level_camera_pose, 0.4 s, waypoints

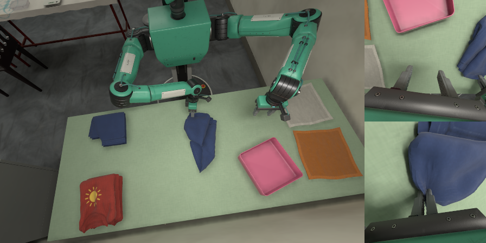R 6 931 459, -3 94 -33, -8 -33 -94, 5. L 333 711 348, 0 100 0, -100 0 3, 55. Base. Camera 947, -6 91 40, 100 6 0
R502733365497594467492467406005 L583678337500600500400500503055 B500500500

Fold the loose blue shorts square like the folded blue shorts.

R502733364496593463491463408007
